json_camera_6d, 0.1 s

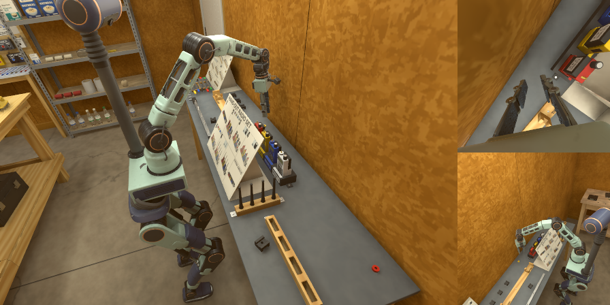R 196 -217 1247, 19 80 56, -39 59 -71, 36. Base. Camera 1590, -9 -79 -61
{"arm": {"position": [0.196, -0.217, 1.247], "rotation": [0.901, 0.083, -0.426, -0.390, 0.588, -0.708], "gripper": 0.036}, "base": [0.000, 0.000, 0.000]}

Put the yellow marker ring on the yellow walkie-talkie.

{"arm": {"position": [0.198, -0.208, 1.307], "rotation": [0.914, 0.053, -0.402, -0.352, 0.597, -0.721], "gripper": 0.036}, "base": [0.000, 0.000, 0.000]}
